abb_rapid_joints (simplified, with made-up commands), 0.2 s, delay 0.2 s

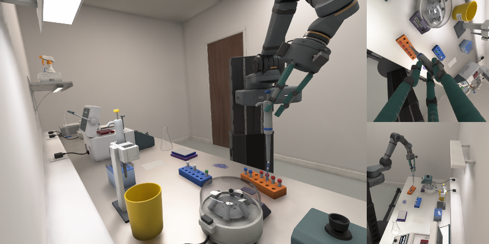R joints 7 -12 26 110 -51 73 146, 510 -126 285, -17 -48 -86, 65 -71 26, 30. Torso joints 865. Base. Camera 1089 -376 364, -98 -4 -17, -3 100 -8
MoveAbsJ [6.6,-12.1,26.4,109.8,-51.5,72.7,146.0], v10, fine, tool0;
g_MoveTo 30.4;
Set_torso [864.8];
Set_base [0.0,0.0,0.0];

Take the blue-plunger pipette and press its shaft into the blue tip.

MoveAbsJ [6.5,-12.2,29.6,110.5,-51.5,69.2,149.6], v80, fine, tool0;
g_MoveTo 0.0;
Set_base [0.0,-0.1,0.0];
